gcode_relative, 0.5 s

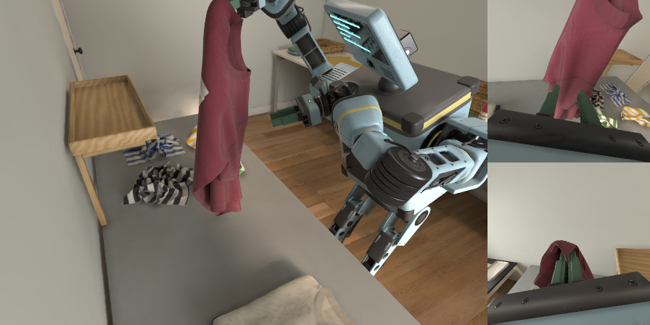R 568 -180 1520, 90 36 -24, 38 -93 0, 3. L 445 -76 1240, 87 -39 -30, -41 -91 1, 34. Base. Camera 870 584 1611, -36 -75 -56, -90 44 0

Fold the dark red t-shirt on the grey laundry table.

T1 G91 G1 X13.0 Y-0.9 Z0.3 A0.5 B-1.1 C-6.3 S0.6
T2 G91 G1 X10.6 Y-30.5 Z-4.1 A0.2 B0.0 C7.9 S34.0
